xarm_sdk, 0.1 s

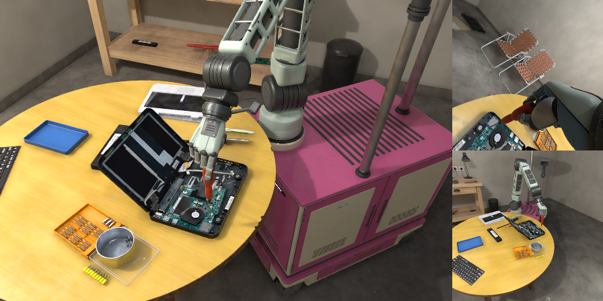R 695 301 942, 13 2 -99, 65 76 10, 3, tips 14 33 104, 16 62 108, 5 35 54, -8 32 49, -18 32 45. Camera 917 862 1523, -32 -68 -66, -91 42 0
arm.set_servo_cartesian([695.4, 301.0, 941.7, 174.1, 5.1, 138.9])
arm.set_gripper_position(31)
arm.move_thumb(13.9, 33.0, 103.9)
arm.move_index(15.9, 62.2, 107.8)
arm.move_middle(4.5, 34.9, 54.1)
arm.move_ring(-8.1, 31.8, 49.4)
arm.move_little(-17.6, 32.0, 45.4)

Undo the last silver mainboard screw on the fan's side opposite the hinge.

arm.set_servo_cartesian([697.2, 300.1, 940.9, 174.2, 4.6, 152.2])
arm.set_gripper_position(0)
arm.move_thumb(14.8, 44.8, 99.5)
arm.move_index(15.9, 49.7, 105.8)
arm.move_middle(4.5, 32.4, 53.8)
arm.move_ring(-8.3, 31.7, 49.7)
arm.move_little(-17.1, 32.0, 45.4)
